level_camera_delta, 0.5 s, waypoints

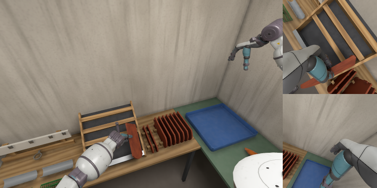R 604 419 836, 0 100 0, -13 0 99, 119, tips 21 -14 152, 30 130 154, 6 130 155. L -146 923 652, 63 58 52, 74 -66 -14, 7, tips 21 -39 153, 29 -67 155, 6 -67 154. Base. Camera 1182, -3 61 79, 100 5 0

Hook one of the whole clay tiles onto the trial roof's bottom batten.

R501500499 L467566524508514471493t503472489i499519492m501512494 B500500500
